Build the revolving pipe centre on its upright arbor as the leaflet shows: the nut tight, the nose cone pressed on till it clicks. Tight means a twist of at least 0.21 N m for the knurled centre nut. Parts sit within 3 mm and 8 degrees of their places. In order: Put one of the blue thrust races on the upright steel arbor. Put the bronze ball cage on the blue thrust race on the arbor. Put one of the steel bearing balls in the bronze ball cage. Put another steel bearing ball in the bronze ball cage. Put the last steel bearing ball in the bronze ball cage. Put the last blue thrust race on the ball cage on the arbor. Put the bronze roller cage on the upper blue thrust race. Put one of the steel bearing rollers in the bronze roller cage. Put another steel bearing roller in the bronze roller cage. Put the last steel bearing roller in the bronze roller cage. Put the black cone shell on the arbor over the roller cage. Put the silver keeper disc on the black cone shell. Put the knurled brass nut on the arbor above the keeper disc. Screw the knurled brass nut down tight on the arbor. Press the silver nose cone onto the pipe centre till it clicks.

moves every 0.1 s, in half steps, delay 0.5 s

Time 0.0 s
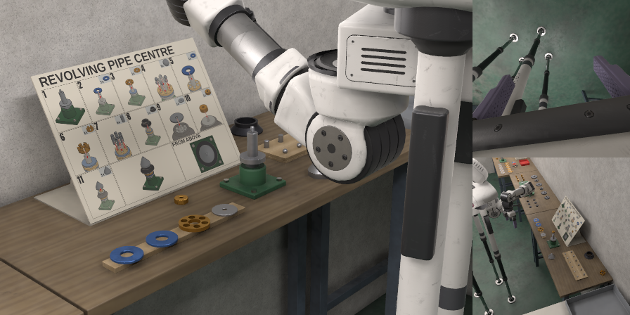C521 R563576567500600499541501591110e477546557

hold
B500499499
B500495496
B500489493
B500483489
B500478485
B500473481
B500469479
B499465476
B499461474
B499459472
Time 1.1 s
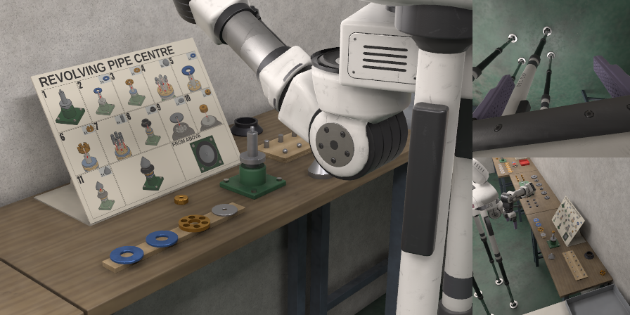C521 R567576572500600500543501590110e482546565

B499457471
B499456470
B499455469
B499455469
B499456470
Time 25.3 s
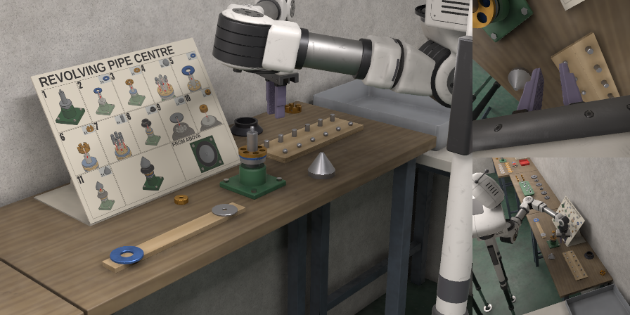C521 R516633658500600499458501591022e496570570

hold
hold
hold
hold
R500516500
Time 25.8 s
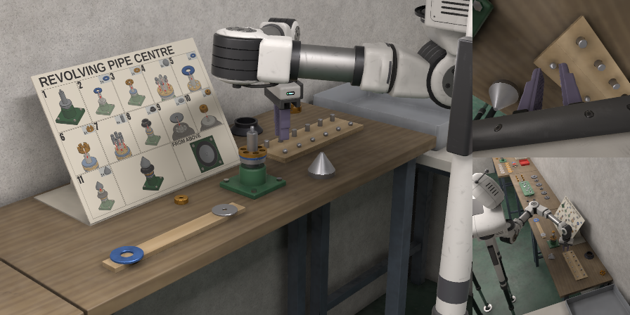C521 R518647665501600499473501596022e494578578

R499532502
R501540502
R501536502
R500526500
R500516500
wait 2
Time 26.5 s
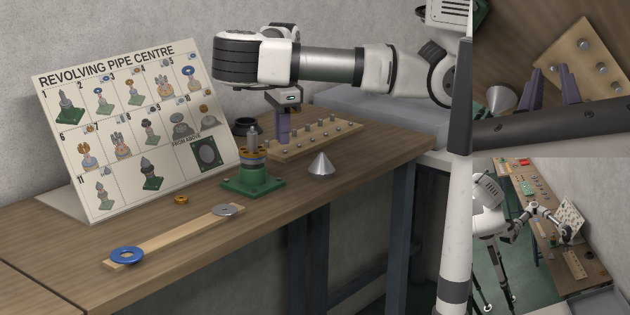C521 R518651665501600499473501596022e494581578

hold
R500500500502500501485
hold
hold
hold
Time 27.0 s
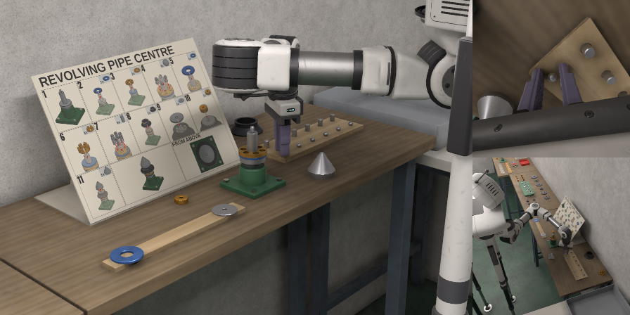C521 R519656665501600499473501596022e494583579

hold
R500500500
R499484498500502500500
R499456498499506502500
R492426490499512502500
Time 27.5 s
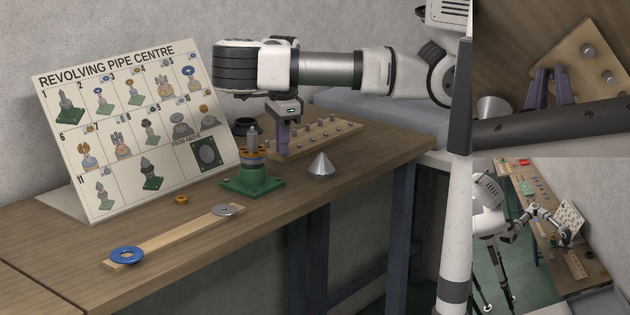C521 R518656665500600500473500596011e494583578

R482406475498522499500
R468402455498528499500
R459412437500528500500
R450428423500528500500e513480410
R444442413498530499500
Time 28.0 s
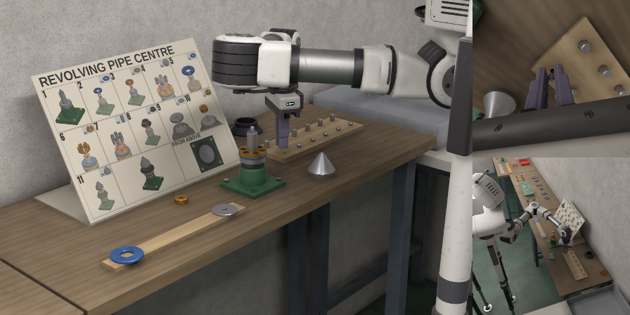C521 R518651665500600500475500597011e494581578

R441456408498530499500
R438468405498528499500
R444488415500526500500
R456512433500522500500
R474526458498516501500
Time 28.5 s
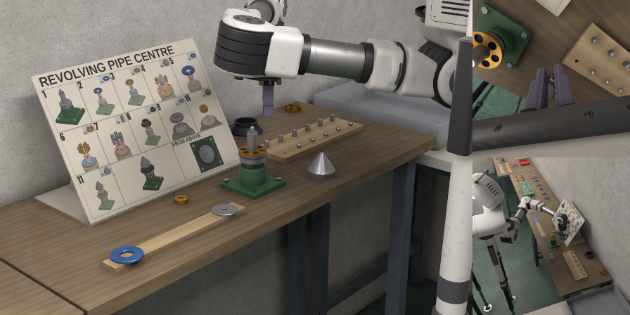C521 R507627648500600500502500600011e497570557

R488524482
R497512497
R500504500500500500500
hold
hold
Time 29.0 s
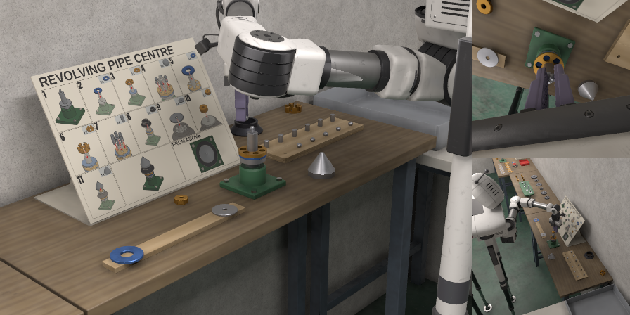C521 R495626629500600500523500597011e503573538

R501522502
R501542502
R501552502
R500548500
R500534500
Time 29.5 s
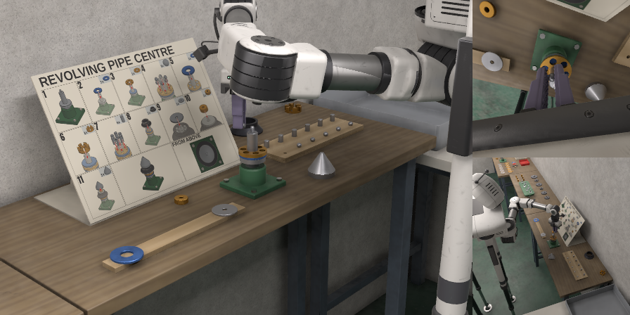C521 R494627628500600500524500597011e503574538

R500520500
hold
hold
hold
R500500500500500500515
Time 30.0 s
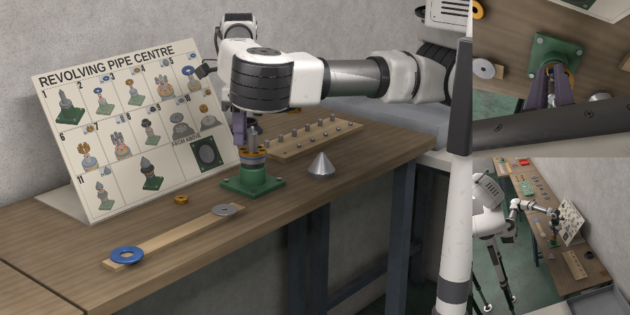C521 R495638629500600500524500597011e502579538

R500500500500500500507
hold
hold
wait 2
R500484500
R500456500
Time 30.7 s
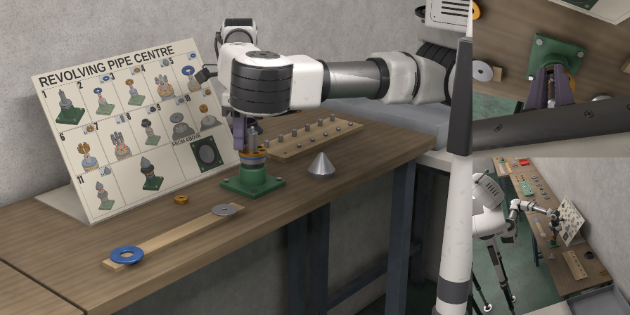C521 R495639629500600500524500597012e502579538

R506432510
R520426528
R540444554
R556474577
R567500590
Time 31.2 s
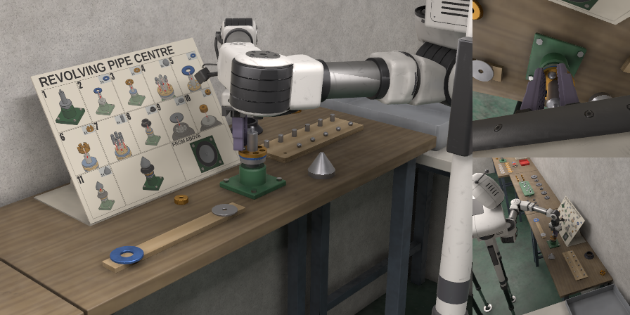C521 R495637629500600500524500597018e503577538

R570514595
R571522593
R569530592
R565540590
R563550585
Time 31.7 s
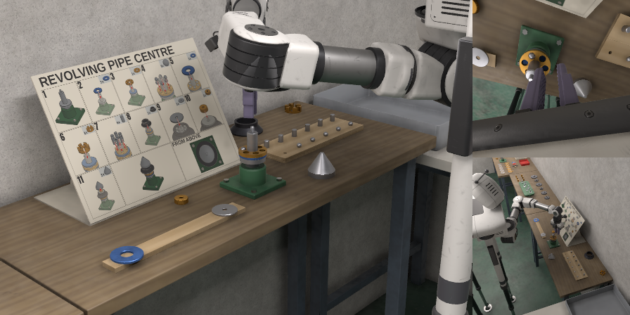C521 R504624641500600500524501597018e498570553

R555562572
R542574554
R525568531
R511548513
R503524503
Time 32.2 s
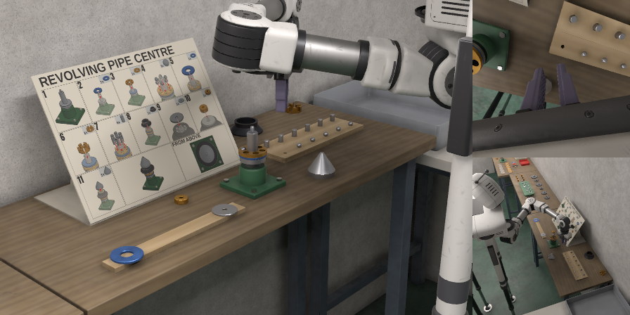C521 R520630662500600499524501597018e495571575

hold
hold
hold
hold
hold
